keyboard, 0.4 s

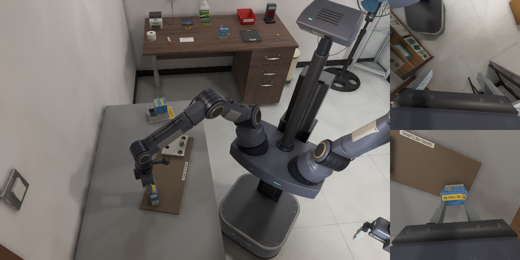R -197 975 588, 0 100 0, 29 0 -96, 45. L 565 842 279, 0 100 0, 81 0 -59, 110. Base. Camera 1930, 0 73 68, 100 0 0

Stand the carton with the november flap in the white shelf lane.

R> a3 f15 s1
